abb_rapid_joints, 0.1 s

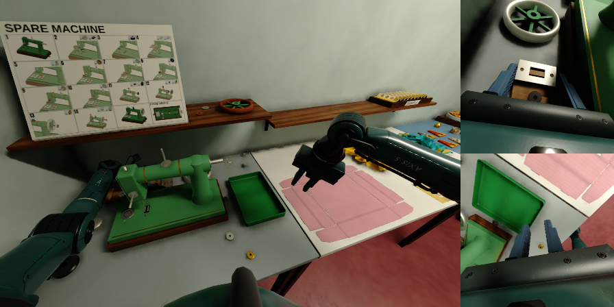R joints 74 50 -67 112 -98 91 85, 455 -185 991, 15 15 -98, -43 -88 -20, 26. L joints 46 29 0 32 -104 89 -99, 582 350 827, 29 -78 -56, -94 -35 0, 69. Torso joints 402. Base. Head 4 36. Camera 116 6 1346, 80 6 -59, 7 -100 0
T_ROB_R: MoveAbsJ [74.0,50.5,-66.9,111.9,-98.3,91.4,84.5], vmax, fine, tool0;
T_ROB_R: g_MoveTo 25.7;
T_ROB_L: MoveAbsJ [45.7,29.4,-0.1,31.9,-103.9,89.2,-99.0], vmax, fine, tool0;
T_ROB_L: g_MoveTo 69.1;
Set_torso [402.4];
Set_base [0.0,0.0,0.0];
Set_head [4.1,36.3];

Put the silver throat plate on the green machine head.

T_ROB_R: MoveAbsJ [74.0,50.5,-66.9,112.0,-98.3,91.4,84.6], vmax, fine, tool0;
T_ROB_L: MoveAbsJ [44.7,30.4,0.2,35.6,-103.2,90.5,-96.5], vmax, fine, tool0;
T_ROB_L: g_MoveTo 58.7;
